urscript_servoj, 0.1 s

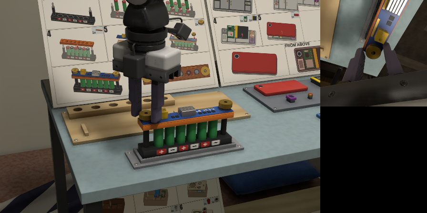R joints -51 103 86 116 76 87 -89, 669 -63 97, 0 0 -100, 40 -91 0, 33. Torso joints 612. Base. Camera 297 -695 438, 49 77 -41, 85 -53 1
servoj([-0.8923, 1.8042, 1.5029, 2.0301, 1.3327, 1.5258, -1.5572])
rq_move(179)
set_torso([0.612])
set_base([0.000, 0.000, 0.0000])

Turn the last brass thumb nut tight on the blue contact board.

servoj([-0.8924, 1.8040, 1.5036, 2.0307, 1.3335, 1.5250, -1.5573])
rq_move(255)
set_base([0.000, 0.000, 0.0002])
